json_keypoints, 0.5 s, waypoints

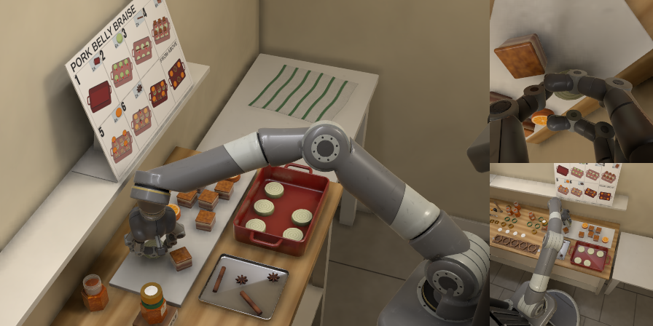R 744 265 62, 26 -14 -96, 60 80 4, 50, tips 0 -39 176, 30 -21 141, 0 34 181, -30 -21 141. Base. Camera -219 1076 1376, 48 -59 -65, -78 -62 -1
{"arm": {"points": [712.9, 282.1, 176.3, 722.6, 237.0, 60.2, 764.6, 292.6, 63.0], "thumb": [0.0, -38.6, 175.9], "index": [30.3, -21.1, 141.1], "middle": [0.0, 34.4, 180.7], "ring": [-30.3, -21.1, 141.1]}, "base": [0.0, 0.0, 0.000]}

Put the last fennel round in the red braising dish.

{"arm": {"points": [683.3, 214.1, 230.7, 690.2, 171.3, 115.6, 731.2, 205.9, 117.7], "thumb": [0.0, -32.0, 175.9], "middle": [0.0, 29.9, 180.1]}, "base": [0.1, 0.0, 0.000]}
